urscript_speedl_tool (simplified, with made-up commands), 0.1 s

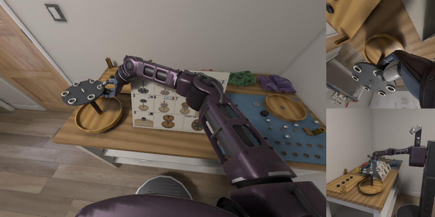R -275 324 376, -100 5 -5, 5 100 -1, 1, tips 14 36 102, 17 49 104, 3 49 104, -10 49 101, -24 49 92. Base. Head 6 52. Camera 522, 0 79 62, 100 0 0

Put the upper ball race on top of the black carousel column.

speedl(in_tool([-0.004, 0.026, -0.001, 0.00, 0.00, 0.00]), a=5)
rq_move(255)
set_thumb([0.000, 0.000, 0.000])
set_index([0.000, 0.000, 0.000])
set_middle([0.000, 0.000, 0.000])
set_ring([0.000, 0.000, 0.000])
set_little([0.000, 0.000, 0.000])
set_base([0.000, 0.000, 0.00])
set_head([0.00, 0.00])
